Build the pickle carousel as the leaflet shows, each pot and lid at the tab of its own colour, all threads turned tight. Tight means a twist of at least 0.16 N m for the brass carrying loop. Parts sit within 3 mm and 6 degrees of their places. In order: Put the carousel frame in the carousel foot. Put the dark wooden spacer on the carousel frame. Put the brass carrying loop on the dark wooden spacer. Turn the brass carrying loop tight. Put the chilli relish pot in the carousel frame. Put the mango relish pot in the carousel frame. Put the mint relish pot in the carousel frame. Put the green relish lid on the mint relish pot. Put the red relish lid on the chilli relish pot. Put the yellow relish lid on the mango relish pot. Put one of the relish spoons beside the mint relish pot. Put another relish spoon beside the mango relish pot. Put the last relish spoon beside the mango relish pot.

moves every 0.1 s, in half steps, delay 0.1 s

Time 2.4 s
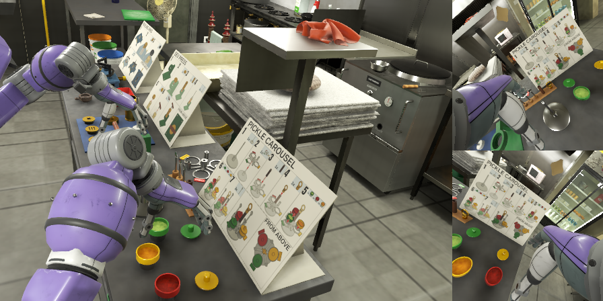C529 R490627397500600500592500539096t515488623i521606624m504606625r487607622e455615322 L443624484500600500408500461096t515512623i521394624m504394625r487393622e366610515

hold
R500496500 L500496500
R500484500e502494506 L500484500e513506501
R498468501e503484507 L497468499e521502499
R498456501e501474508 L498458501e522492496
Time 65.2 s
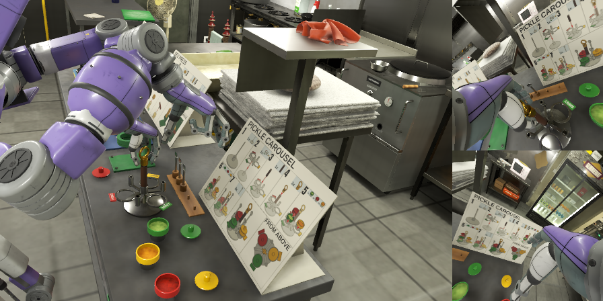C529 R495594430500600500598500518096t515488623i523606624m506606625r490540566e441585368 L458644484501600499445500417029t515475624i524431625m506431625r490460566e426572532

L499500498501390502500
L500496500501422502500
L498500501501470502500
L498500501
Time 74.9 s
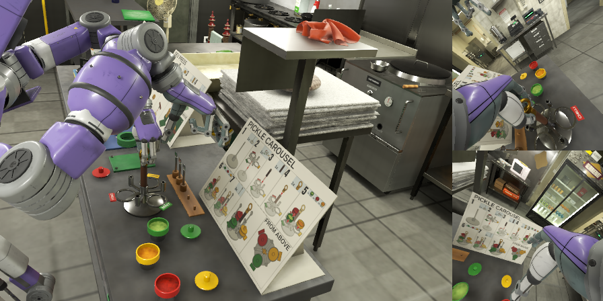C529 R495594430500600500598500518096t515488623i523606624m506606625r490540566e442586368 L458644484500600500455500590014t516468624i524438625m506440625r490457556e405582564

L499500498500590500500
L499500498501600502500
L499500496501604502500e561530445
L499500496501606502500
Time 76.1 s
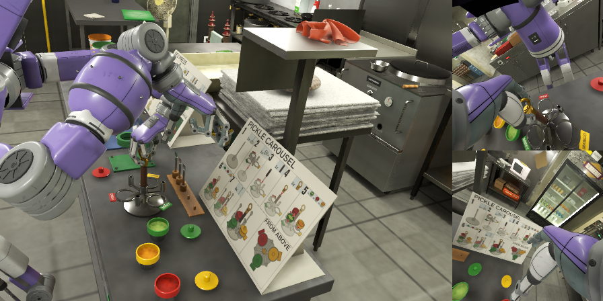C529 R495594429500600500598500518096t515488623i523606624m506606625r490540566e442586368 L458644484500600499572501569014t516468624i524438625m506440624r490457556e424595546

L497498499502476499500t500501500i500499500m500499500
L497500499502460499500t500501500i500498500m500498500
L498500501500430500500t500501500i500497500m500497500e459490551
L498500501500404500500t501501500i500496500m500496500
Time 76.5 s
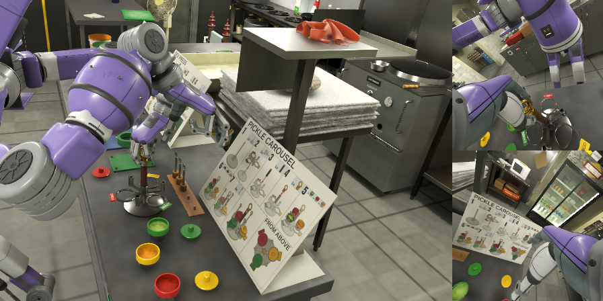C529 R495594429500600500598500518096t515488623i523606624m506606625r490540566e442586368 L458644484500600500546499589019t515471625i524436625m506438625r490457556e419594553

L499500503500392500500t501505499i500495500m500494500r500501504e437474564
L498500501498392501500t500506499r500502506
L497498499498404501500t499504500m501496501r500503507e451456535
L497500499498416501500r500501505e464442518
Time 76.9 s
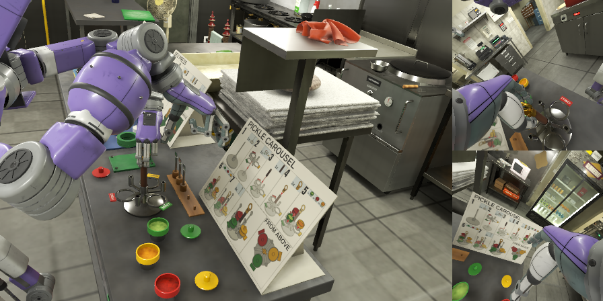C529 R495594429500600500598500518096t515488623i523606624m506606625r490540566e442586368 L458644484500600501472499596030t516476624i524431625m506432625r490460562e407587564

L500500500500422500500r500500504
L498500501500424500500e487466500
L497500499500426500500t500499500e500496500
L500498500500424500500r500500501
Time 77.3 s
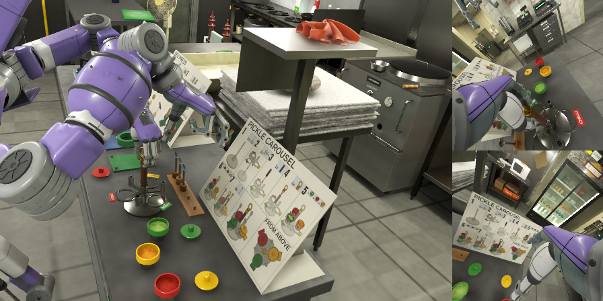C529 R495595429500600500598501518096t515488623i523606624m506606625r490540566e442586368 L457644484499600501424499565030t515476624i524431625m507431626r490460565e404580564

L502498499499416498500
L502500499499406498500
L502500499500400500500e557480436
L502500499503394501500
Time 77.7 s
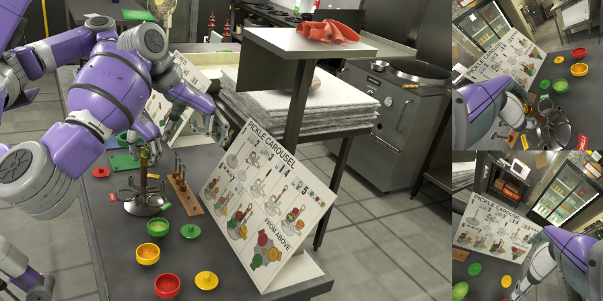C529 R495594429500600500598500518096t515488623i523606624m506606625r490540566e442586368 L457643484500600499400500503030t515476624i524431625m507431626r490460566e412577556

L502500499503390501500
L500500500502388499500e563492401
L498502501503388501500e555488402
Re497496499 L499502498503388503500e535460395
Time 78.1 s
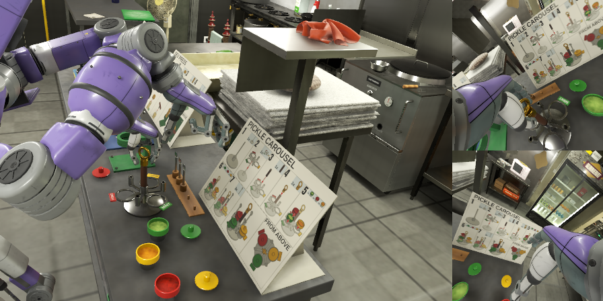C529 R495594429500600500598500518096t515488623i523606624m506606625r490540566e442585368 L458643484500600499429500429030t515476624i524431625m507431626r490460566e425575537

L499502498503390503500e524458404
L500498500503390501500e519482425
L498498501502426499500
L498500501501468502500
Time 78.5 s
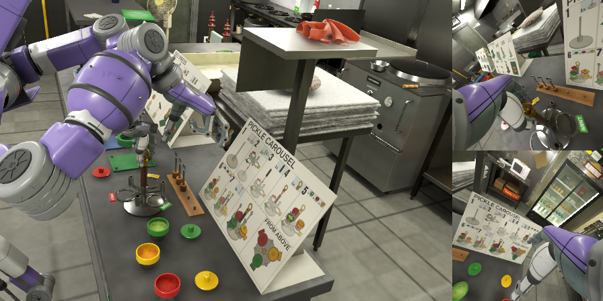C529 R495594429500600500598500518096t515488623i523606624m506606625r490540566e442585368 L458643484501600500493500400030t515476624i524431625m507431626r490460566e429570522

hold
L499500498500500500500
hold
hold
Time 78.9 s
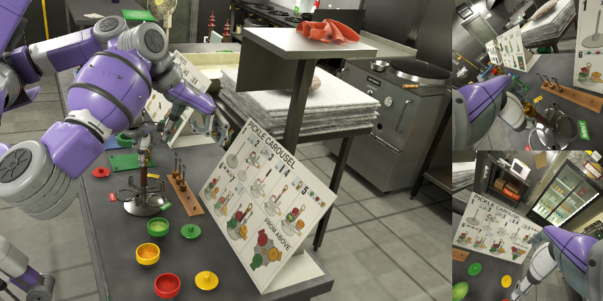C529 R495594429500600500598500518096t515488623i523606624m506606625r490540566e442585368 L458643484500600500497500400030t515476624i524431625m507431626r490460566e429570522

Lt500498500m500502500
Lt500493500i500506501m500506500
Lt500490500i500510501
Lt499495500i500507500m500506500
Lt500496500i500506500m500506500
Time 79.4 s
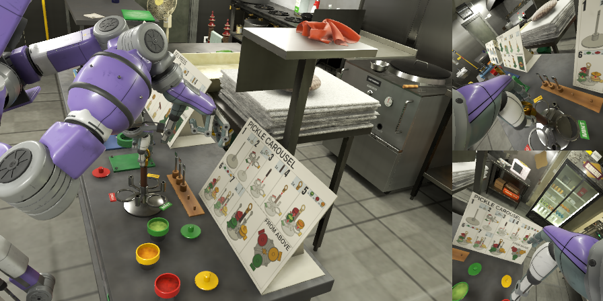C529 R495594429500600500598500518096t515488623i523606624m506606625r490540566e442585368 L458644484500600500496500400017t515469625i524438626m507436626r490460566e429570522

Lt500497499i499503499m500502499
Lt501492497i499505498m499503498r500500497
Lt501491497
L500500500500504500500t501490497i499506498m500504498r500500497
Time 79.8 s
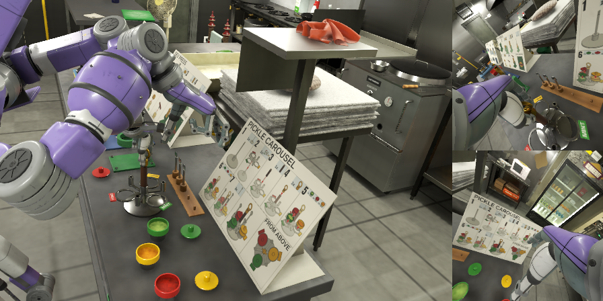C529 R495594429500600500598500518096t515488623i523606624m506606625r490540566e442585368 L458644484500600500496500400014t515468624i524439625m506438625r490460564e429571522

L500498500500536500500r500500497
L501498502500576500500r500500497
L501498502500598500500m500504499r500500497e475480552
L500500500500606500500t500488497i499507498m500505499r500500497
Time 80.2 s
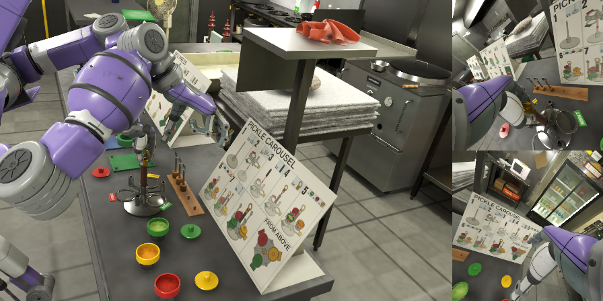C529 R495594429500600500598500518096t515488623i523606624m506606625r490540566e442585368 L458644484500600500451500413014t516468624i524439625m506439625r490460560e426568528

L500500500500604500500t500487496m500505498e462488574
L500498500498604501500t500486496r500499497
L500498500498604501500
L499500498498604501500i498507498e441516593
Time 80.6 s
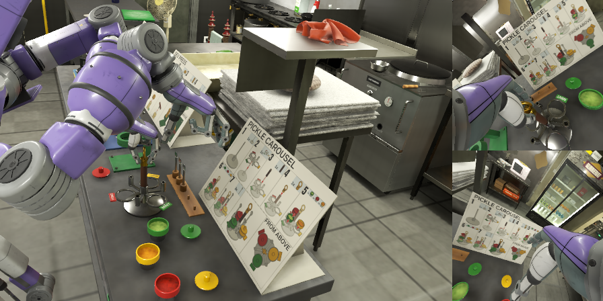C529 R495594430500600500598500518096t515488623i523606624m506606625r490540566e442585368 L458644484499600500404499472013t516467624i524439626m506439625r490459557e417568546

L499500498498606501500r500499499
L499498498498604501500e442520569
L499500498497594499500e453504545
L499500498497578499500
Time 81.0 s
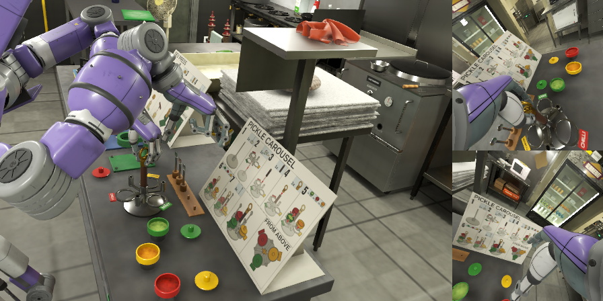C529 R495594430500600500598500518096t515488623i523606624m506606625r490540566e442585368 L458644484499600500411499545013t515467624i524439626m506438625r490458556e405571560

L499498498500572500500
L501498497499568498500e497526514
L501498497499568498500e507562519
Re500500500 L501498497500568500500e513584518
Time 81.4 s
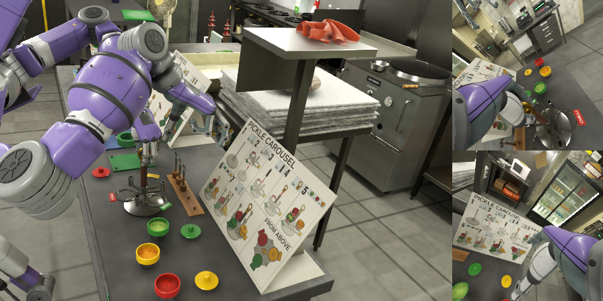C529 R495594430500600500598500518096t515488623i523606624m506606625r490540566e442585368 L458644484500600501444500583013t515468624i524440626m506439625r490458556e404577563

L499498498500578500500e525588504
L499498498500590500500
L499500498500602500500
L499498498500604500500e561530445
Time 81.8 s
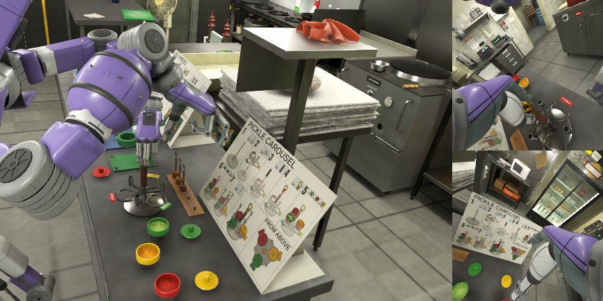C529 R495594429500600500598500518096t515488623i523606624m506606625r490540566e442585368 L458644484501600500506500600013t516468624i524440626m507439625r490458556e411592561

L499498498501604502500
L499498498501606502500e563508423
L499498498501584502500
L497498499503542501500
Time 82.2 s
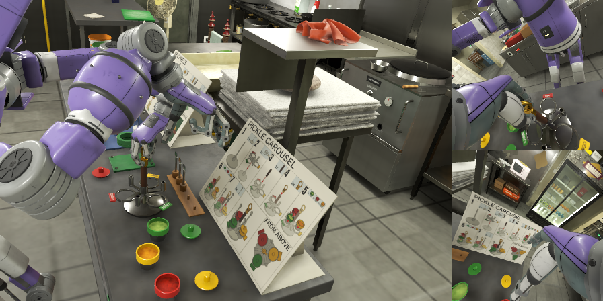C529 R495594429500600500598500518096t515488623i523606624m506606625r490540566e442585368 L458644484500600499570501571013t516468624i524440626m507439625r490458556e423595547

L497498499
hold
L497498499502500499500
hold
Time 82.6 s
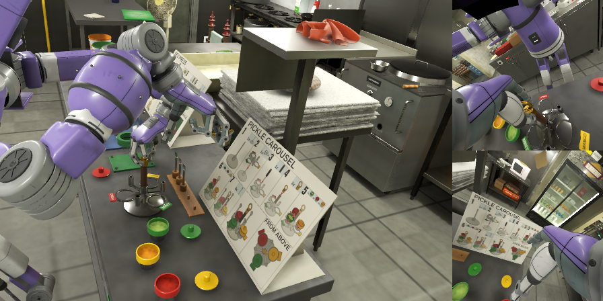C529 R495594430500600500598500518096t515488623i523606624m506606625r490540566e442585368 L458644484500600499573501568013t516468624i524440626m507439625r490458556e424595546

hold
L497498499503494501500t499493498i499503499m500502499
L497498499503486501500t500501500i500501500m500501500
L497498499502476499500i500499500m500499500
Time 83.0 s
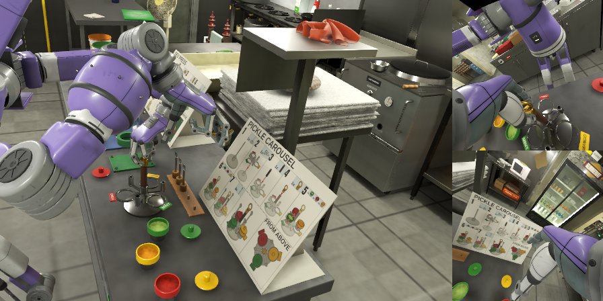C529 R495594429500600500598500518096t515488623i523606624m506606625r490540566e442585368 L458644484500600500570500572015t516469625i524439626m507439625r490458556e423595547

L498498501500462500500t500501500i500498500m500498500
L501500502500434500500t501501500i500497500m500497500e463490548
L501502502500410500500t501502500i500497500m500497500
L498500501500398500500t500504500i500495500m500496500r500501504
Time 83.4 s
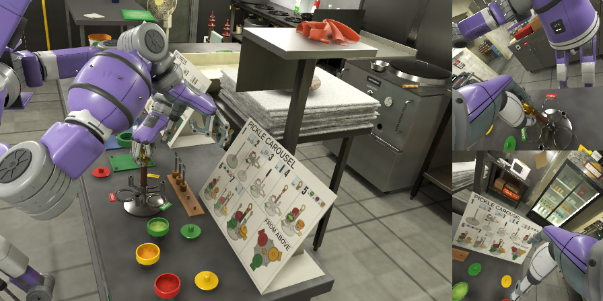C529 R495594429500600500598500518096t515488623i523606624m506606625r490540566e441585368 L458644484500600500531500595020t516472625i524436626m507436625r490458556e416593556

L498500501500398500500t499503500r500502506e441470554
L498498501500408500500t499501499r500502506
L498498501500414500500m500499500r500501506e462450523
L500498500499420498500
